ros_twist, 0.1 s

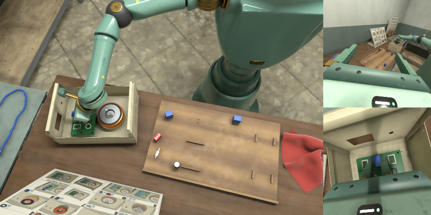R 453 -717 51, 6 -57 -82, -100 -10 0, 20. L 403 242 404, 49 -86 -13, -87 -48 -6, 110. Camera 755 -316 892, -39 -8 -92, -9 99 -4

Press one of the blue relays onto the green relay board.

right_twist: {linear: {x: 0.000, y: 0.000, z: 0.000}, angular: {x: 0.00, y: 0.00, z: 0.00}}
right_gripper: {position: 0.035}
left_twist: {linear: {x: 0.000, y: 0.000, z: 0.000}, angular: {x: 0.00, y: 0.00, z: 0.00}}
left_gripper: {position: 0.110}
